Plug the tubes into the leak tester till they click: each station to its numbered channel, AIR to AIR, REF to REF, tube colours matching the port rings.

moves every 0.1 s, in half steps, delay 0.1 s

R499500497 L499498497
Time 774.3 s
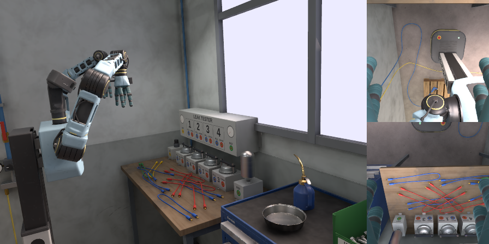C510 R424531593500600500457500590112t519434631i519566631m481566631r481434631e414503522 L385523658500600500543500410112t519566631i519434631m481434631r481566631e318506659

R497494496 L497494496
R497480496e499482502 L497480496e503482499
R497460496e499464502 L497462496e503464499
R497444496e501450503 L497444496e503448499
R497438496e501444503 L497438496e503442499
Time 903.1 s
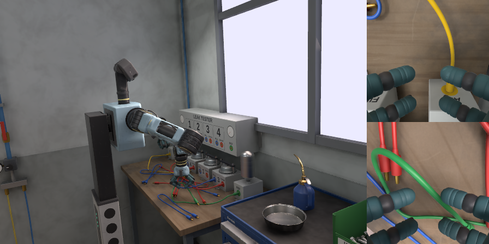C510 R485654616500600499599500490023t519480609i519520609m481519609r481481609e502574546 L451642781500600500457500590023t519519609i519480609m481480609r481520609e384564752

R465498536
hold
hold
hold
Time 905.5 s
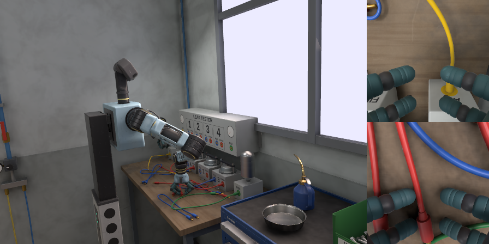C510 R486670628500600502600500495022t519481609i519519609m481520608r481481608e504583559 L451642781500600500457500590023t519519609i519480609m481480609r481520609e384564752

Rm500496501r500504501
Rt500504501i500496501m500496501r500504501
Rt500504501i500496501m500496501r500504501
Rt500504501i500496501m500501501r500504501
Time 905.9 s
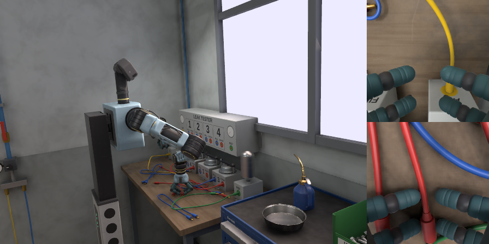C510 R485670628500600502600500495012t519486608i519514608m481515608r481486608e504583559 L451643781500600500457500590023t519519609i519480609m481480609r481520609e384564752

Rt500504501i500496501r500498501
Rt500505501i500496501r500498501
Ri500496500
Rt500499500i500495500
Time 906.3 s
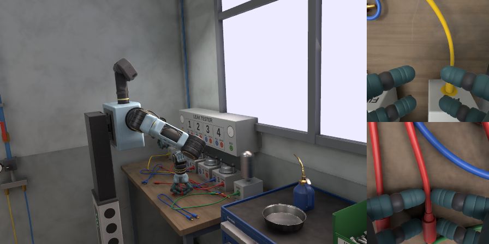C510 R485670628500600502600500495003t519491609i519510609m481515608r481487608e504583559 L451643781501600500457500590023t519519609i519480609m481480609r481520609e384564752

Rt500503497i500494496m500494497r500506497
Rt500511491i500484486m500484488r500517487
Rt500517484i500478476m500477478r500523477
Rt500518483i500477473m500477476r500523475
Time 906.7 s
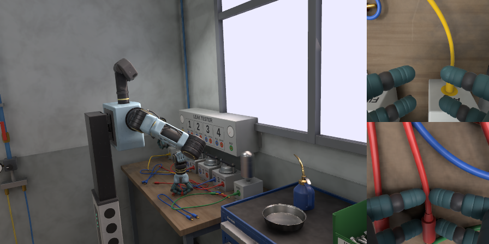C510 R485670628500600502600500495001t519491608i519508608m481514607r481488607e504583559 L451643781500600500457500590023t519519609i519480609m481480609r481520609e384564752

Ri500477474r500522477
Rt500517484
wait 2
R500470496
R498432495500496500500
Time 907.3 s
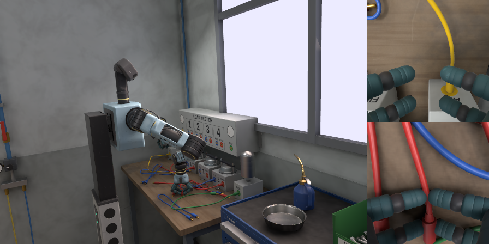C510 R485670628500600502600500495000t519491607i519508607m481513606r481490606e504583559 L451643781500600500457500590023t519519609i519480609m481480609r481520609e384564752

R499394493500474500500
R495376487500448500500
R494376479500426500500e516430472
R495390478499414502500
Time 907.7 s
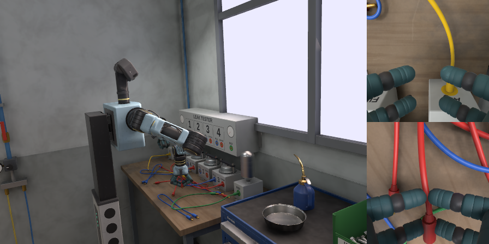C510 R485655627500600502600500510000t519491607i519508607m481513606r481490606e505578556 L451642781500600500457500590023t519519609i519480609m481480609r481520609e384564752

R508418497499408502500
R523450522499404502500
R535480548499404502500
R539502561499404502500
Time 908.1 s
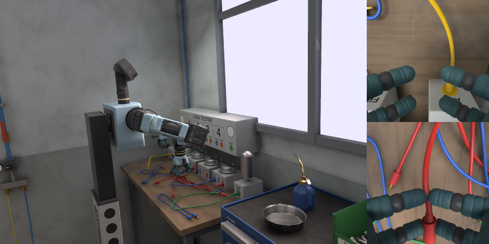C510 R487643627499600502583500555000t519491607i519508607m481513606r481490606e507569554 L451642781500600500457500590023t519519609i519480609m481480609r481520609e384564752

R539516566500404500500e523494571
R538522568502404501500e520496574
R538526568502404501500e517494575
R538528568502404501500
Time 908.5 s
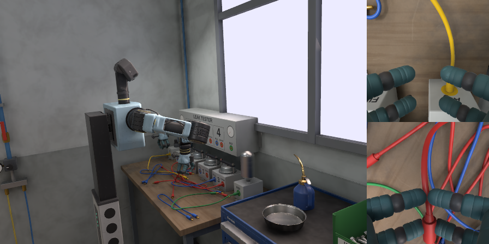C510 R493645638498600500545501589000t519491607i519508607m481513606r481490606e511568565 L451643781500600500457500590023t519519609i519480609m481480609r481520609e384564752

R542532569503404499500
R546536571503404499500
R552546572503406499500
R556556572503410499500
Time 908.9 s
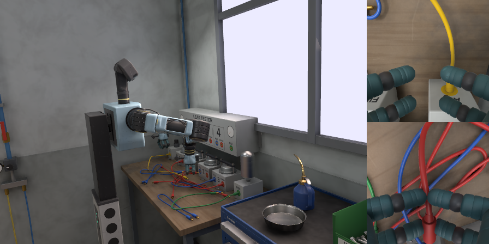C510 R500650649498600499495501600000t519491607i519507607m481513606r481490606e512568577 L451642781500600500457500590023t519519609i519480609m481480609r481520609e384564752

R557564561503430499500i500478475
R553566546503452499500
R539550526
hold
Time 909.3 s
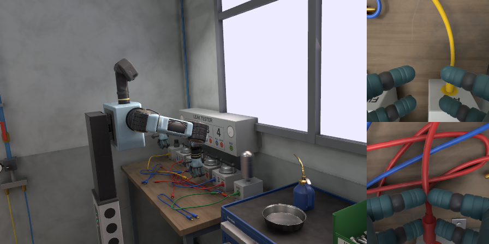C510 R509660659498600499459500591000t519491607i519507607m481513606r481490606e511573588 L451643781500600500457500590023t519519609i519480609m481480609r481520609e383564752

hold
hold
hold
R499500497
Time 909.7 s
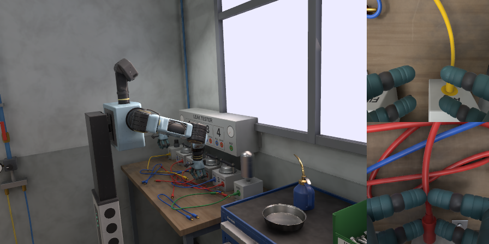C510 R510663660498600499457500590000t519491607i519507607m481513606r481490606e510575590 L451642781500600500457500590023t519519609i519480609m481480609r481520609e383564752

hold
R500498500501500498500
R504496502502500496500
R505496503
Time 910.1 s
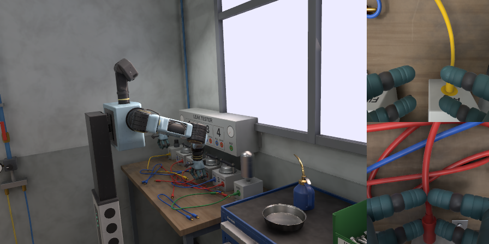C510 R511663660499600499457500590000t519491607i519507607m481513606r481490606e510575590 L451643781500600500457500590023t519519609i519480609m481480609r481520609e383564752

R507496503502500496500
R512496503502500496500
R513496504
R515498505
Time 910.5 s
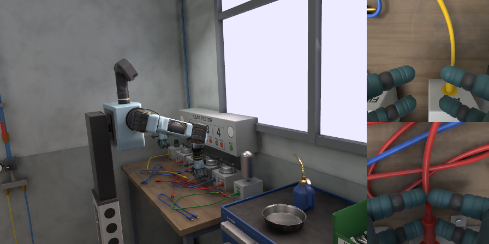C510 R512662661501600500457500590000t519492607i519507607m481513606r481490606e510574591 L451643781500600500457500590023t519519609i519480609m481480609r481520609e383564752

R517498506
R517500506
R519498507
R521498508e498496517
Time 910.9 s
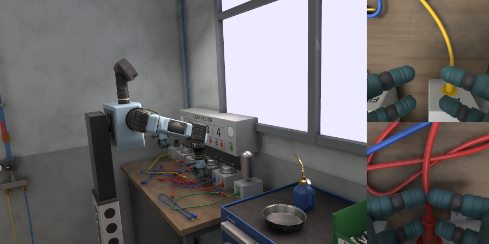C510 R514662662501600500457500590000t519492607i519507607m481513606r481490606e509574592 L451642781500600500457500590023t519519609i519480609m481480609r481520609e384564752

R522500509
R522500509
R526498510
hold
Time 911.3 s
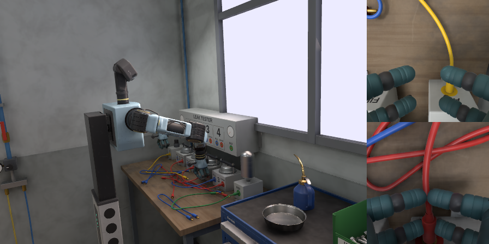C510 R516662663501600500457500590000t519492607i519507607m481513606r481490606e509574594 L451642780501600500457500590023t519519609i519480609m481480609r481520609e384564752

hold
R517500506
hold
hold
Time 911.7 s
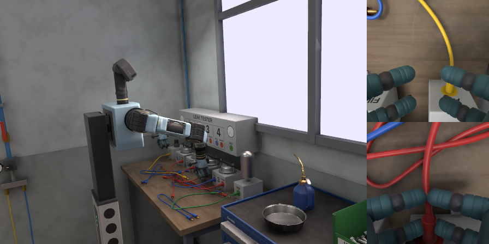C510 R517662663502600501457500590000t519492607i519507607m481513606r481490606e509574594 L451642780501600500457500590023t519519609i519480609m481480609r481520609e384564752

hold
R506500501t500515486i500480478m500479480r500520480
R497498496t500506494i500490490m500488491r500511491
R495500496t500494500i500506500m500501500r500497500
Rt500489502i500512502m500506503r500491503
R495498496t500488503i500514503m500507503r500490503
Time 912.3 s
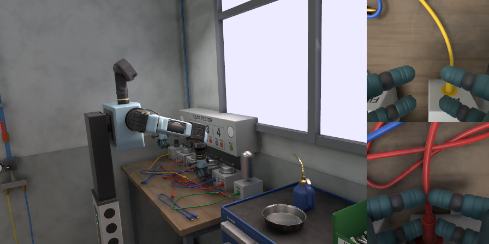C510 R516662663502600501457500590001t519490607i519508607m481514607r481488607e509574594 L451643781500600500457500590023t519519609i519480609m481480609r481520609e384564752

R494496495t500492502i500511503m500507503r500491503
R488488492t500498500i500504501m500503501r500496501
R483476489r500499500
R470450483r500501500
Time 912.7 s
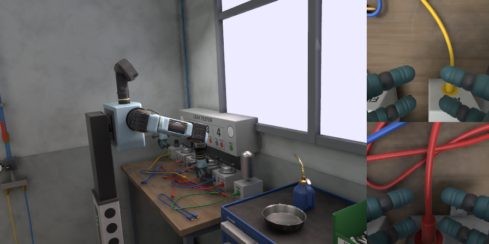C510 R516662663501600500457500590025t519479609i519521609m481520610r481479609e509574593 L452643781500600500457500590023t519519609i519480609m481480609r481520609e384564752

R456428472500504500500
R437432443502520501500i500499500e518462435
R431448409505542503500r500501500e514468407
R461474374507564503500
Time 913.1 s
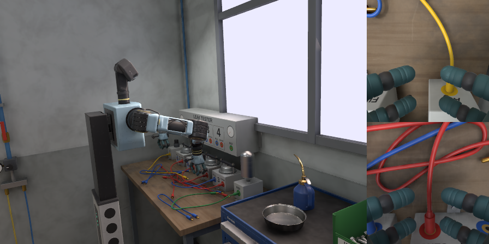C510 R510653659502600501459500591024t519480609i519520609m481520610r481480609e512569587 L451643781500600500457500590023t519519609i519480609m481480609r481520609e383564752

R501490352511582505500
R537498342511594505500
R555502342512600503500
R564504346513602502500
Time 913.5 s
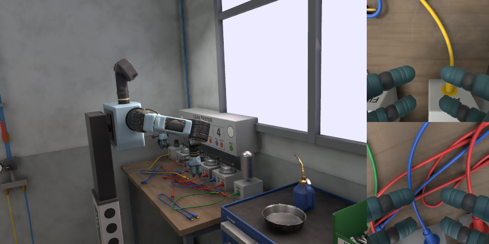C510 R508650639501600506496494600023t519480609i519520609m481520610r481480609e511566565 L451642781500600500457500590023t519519609i519480609m481480609r481520609e384564752

R568504351512602497500t500505501i500495500m500494500r500505500
R582504358512602495500t500505501
R601502375510600494500t500505500i500495500r500505500e447480417
R624502418508592493500t500506500i500495500m500494500r500505500e480486468
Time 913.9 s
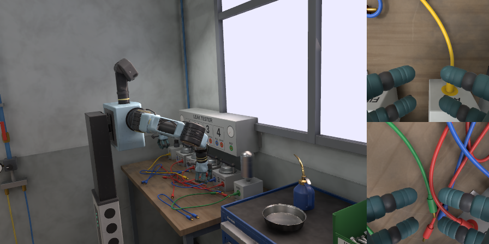C510 R519651616506599511549487586017t519484610i519517609m481517610r481483609e502564541 L451642781500600500457500590023t519519609i519480609m481480609r481520609e384564752

R640502464506580492500t500506500i500495500m500495500r500505500e511498514
R637502507503558493500t500503500i500497500m500497500r500503500e533506547
R617500528503536495500t500504497i500493496m500493496r500507496e539512561
R577498529502518496500t500501499i500499499m500499499r500501499e531508551
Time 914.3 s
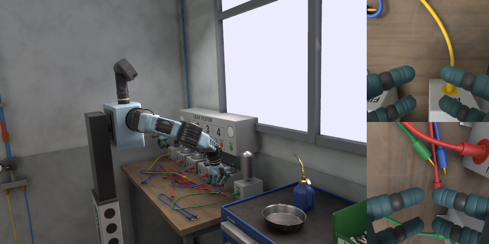C510 R539651607514598511581482555005t519490610i519511609m481511610r481488609e500563539 L451642780500600500457500590023t519519609i519480609m481480609r481520609e384564752

R540496519t500504497i500494496m500494496r500506496
Rt500500501i500501501m500501501r500500501
R503498504i500501502r500499502
Rt500498502m500502502
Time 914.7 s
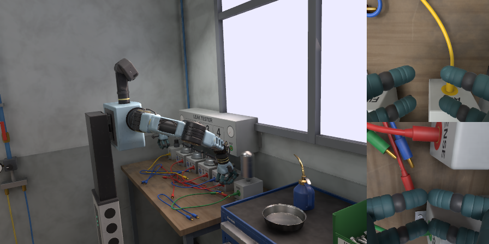C510 R549651610516598510585481548000t519492607i519507607m481507607r481493607e504564545 L451643781500600500457500590023t519519609i519480609m481480609r481520609e384564752

hold
R499502502501502498500
R502516510500506496500
R506534516502512492500
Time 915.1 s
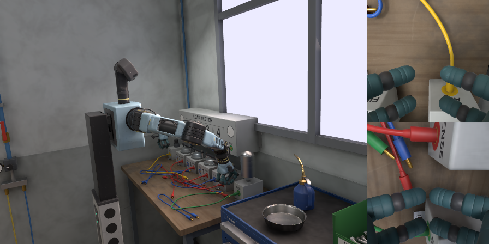C510 R549651611517598510585481548002t519491609i519509609m481509609r481491609e504564545 L451642781500600500457500590023t519519609i519480609m481480609r481520609e384564752

R506558514
R503576508
R501578503
R498570499
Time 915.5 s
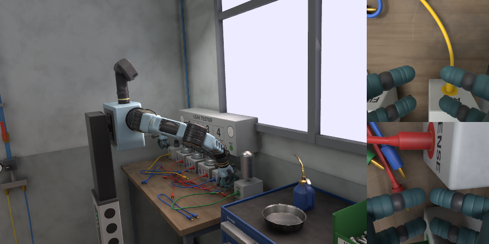C510 R550658613520598510587478544002t519491609i519509609m481509609r481491609e505567549 L451642781500600500457500590023t519519609i519480609m481480609r481520609e384564752

R496552498
R496534498
R494518495
R485516490499500502500
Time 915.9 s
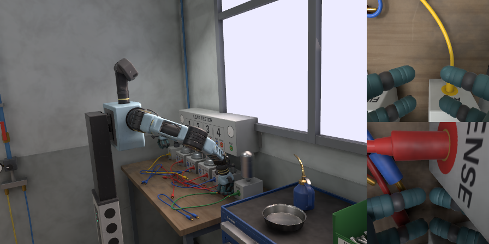C510 R550667613520597510587478544002t519491609i519509609m481509609r481493606e506572553 L451642781500600500457500590023t519519609i519480609m481480609r481520609e384564752

R473514482497502505500r500496505
R459514475497502507500r500495507
R443512466495502511500r500493509e492492476
R431512460496504513500r500491510
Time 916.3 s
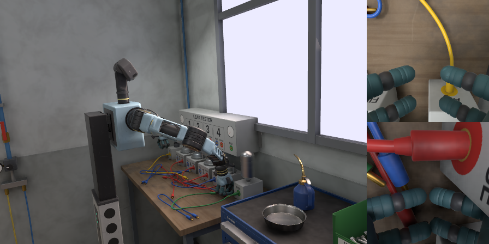C510 R547668612518598508588480544002t519491609i519509609m481509609r481496603e505572552 L451643781500600500457500590023t519519609i519480609m481480609r481520609e384564752

R423512456495506515500r500488512
R423512456497508516500r500486513
R423512453495508515500r500484514
R423514453498510513500r500483515
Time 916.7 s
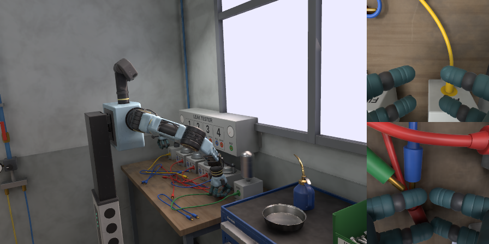C510 R537668606512599505590487542001t519492608i519509609m481510609r481498602e503570546 L451643781501600500457500590023t519519609i519480609m481480609r481520609e384564752

R420514454499510511500r500482515
R418514453501512507500t500498502m500496499r500480516
R419516452502514505500m500495498r500480516
R421516453503516504500m500493497r500480516
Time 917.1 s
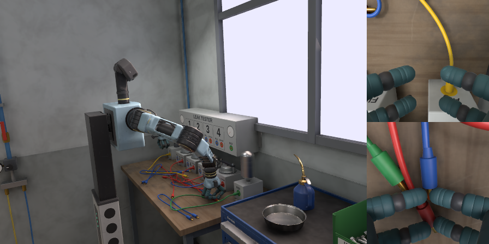C510 R527667600508600503592492538002t519492609i519509609m481514611r481494604e499568540 L451643781500600500457501590023t519519609i519480609m481480609r481520609e384564752

R424510454501518503500t500497502r500492506
R426510455501518503500t500496503m500495499r500493505
R441512465501514503500r500495504
Rr500496504
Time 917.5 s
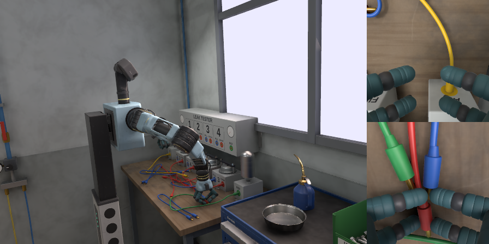C510 R516668594507600503595492529001t519492608i519509609m481510609r481484614e494567533 L451643781500600500457500590023t519519609i519480609m481480609r481520609e384564752

Rt499496503r500498503
Rm500496498r500499502
Rr500500501
Rt501495504r500501500
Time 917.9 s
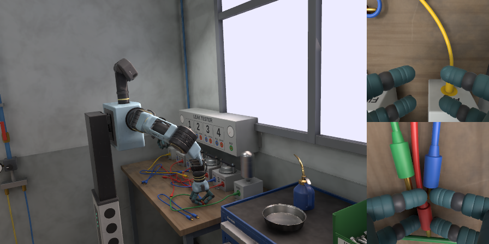C510 R512668592507600503596493526001t518492608i519509609m481510609r481485614e493567531 L451643781500600500457500590023t519519609i519480609m481480609r481520609e384564752

Rr500503499
R493510492t501494505r500504499
Rm500495498r500505498
Rr500506497
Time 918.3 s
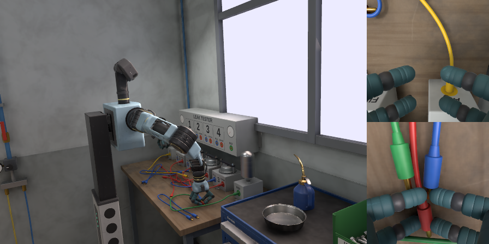C510 R512668592506600503596493526002t520492608i519509609m481510609r481485613e493567531 L451643781500600500457500590023t519519609i519480609m481480609r481520609e384564752

Rt499494505r500507496
Rr500508496
Rr500509495
Rr500510494
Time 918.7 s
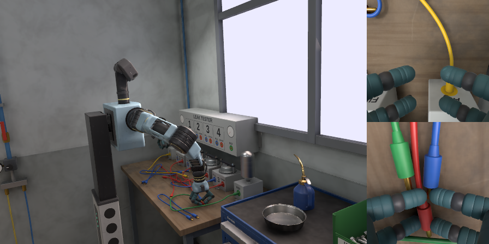C510 R512668592506600503596493526002t518491608i519509609m481510609r481485613e493567531 L451643781500600500457500590023t519519609i519480609m481480609r481520609e384564752

Rt501494506i500500501r500510494
R495508493499498502500t501490506i500503501m500497499r500508493
R495502493506486510500r500509492
R495494493511470519500t501486506i500506501m500500499r500506492
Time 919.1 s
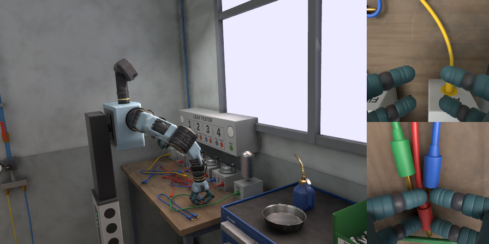C510 R512668592506600503596493526002t518492608i519510609m481510609r481486613e493567531 L451643781500600500457500590023t519519609i519480609m481480609r481520609e384564752

R491494491515448520500t501486505i500506500m500501499r500506491
R487496489514430516500t501486504i500506499m500503499r500504492
R483498498513430511500t501487502i500503499m500504499r500501494e504492502
R480500510510440507500t500489500i500504499m500507499r500497497
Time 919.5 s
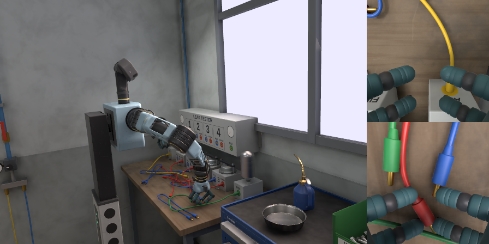C510 R510667591496599509589500546019t518481612i519516610m481513609r481488607e491565530 L451642781500600500457500590023t519519609i519480609m481480609r481520609e384564752

R479502525504458502500m500507500r500495500
R480504532498474499500t500495499i500502500m500504500r500494502
R485504526495486496500t501498500m500502501r500494504
Rt501500500i500501501r500495504
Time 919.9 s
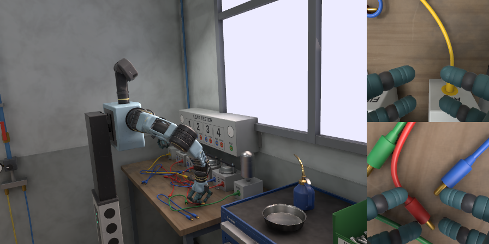C510 R508667594491599510574500568029t518473611i519519608m481519608r481485603e493565531 L451642780500600500457500590023t519519609i519480609m481480609r481520609e384564752

Rt500501500r500496504
Rt500502500r500497503
Rt500503500i500501501r500498503
Rt500503500
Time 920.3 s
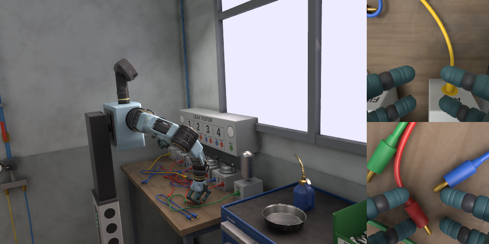C510 R507668596492599508572500570028t519475610i519519609m481520609r481480608e494566533 L451642781500600500457500590023t519519609i519480609m481480609r481520609e384564752

Rt500503500r500500502
Rt499502499
Rr500501501
Rt499501500i500501500r500501500
